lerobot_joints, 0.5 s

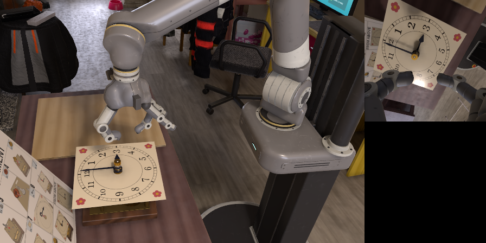R joints -35 16 -26 103 -13 74 144, 548 110 1062, 0 0 -100, -93 -38 0, 40, tips 0 -33 158, 30 125 157, 0 31 160, -30 119 162. Torso joints 736. Base. Camera 568 834 1640, -18 -79 -59, -98 17 7
{"j1.pos": -34.7, "j2.pos": 15.6, "j3.pos": -25.6, "j4.pos": 103.5, "j5.pos": -13.3, "j6.pos": 73.8, "j7.pos": 143.7, "grip.pos": 26, "thumb_x.pos": 0.0, "thumb_y.pos": -32.6, "thumb_z.pos": 157.7, "index_x.pos": 30.3, "index_y.pos": 125.0, "index_z.pos": 156.5, "middle_x.pos": 0.0, "middle_y.pos": 30.6, "middle_z.pos": 159.6, "ring_x.pos": -30.3, "ring_y.pos": 118.8, "ring_z.pos": 162.1, "t1.pos": 735.5, "forward.pos": 0.0, "left.pos": 0.0, "turn_left.pos": 0.0}

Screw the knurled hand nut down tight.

{"done": true}
